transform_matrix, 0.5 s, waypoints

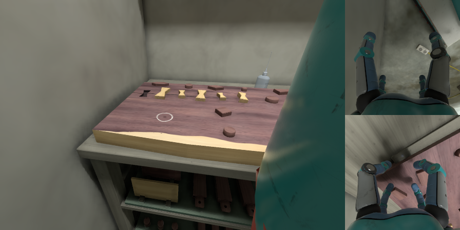R 16 -716 879, 0 0 -100, 72 69 0, 65, tips 0 -39 123, 38 0 123, 0 39 123, -39 0 123. L 44 375 378, 0 0 -100, 0 -100 0, 126, tips 0 73 123, 73 0 123, 0 -73 123, -73 0 123. Base. Head -52 30. Camera 132 -71 1040, 53 -68 -50, -79 -61 0
right matrix: -0.690 0.724 0.005 0.016 0.724 0.690 -0.003 -0.716 -0.005 0.001 -1.000 0.879; gripper: 0.065; thumb: 0.000 -0.039 0.123; index: 0.038 0.000 0.123; middle: 0.000 0.039 0.123; ring: -0.039 0.000 0.123
left matrix: 1.000 -0.002 0.000 0.044 -0.002 -1.000 -0.001 0.375 0.000 0.001 -1.000 0.378; gripper: 0.126; thumb: 0.000 0.073 0.123; index: 0.073 0.000 0.123; middle: 0.000 -0.073 0.123; ring: -0.073 0.000 0.123
base: 0.000 0.000 0.000
head: -0.909 0.527

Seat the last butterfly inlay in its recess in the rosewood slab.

right matrix: -0.384 0.923 -0.003 -0.031 0.923 0.384 -0.008 -0.706 -0.007 -0.006 -1.000 0.879; index: 0.039 0.000 0.123; middle: 0.000 0.039 0.124; ring: -0.039 0.000 0.124
left matrix: 1.000 0.000 -0.001 0.044 0.000 -1.000 0.000 0.375 -0.001 0.000 -1.000 0.378
head: -0.898 0.531
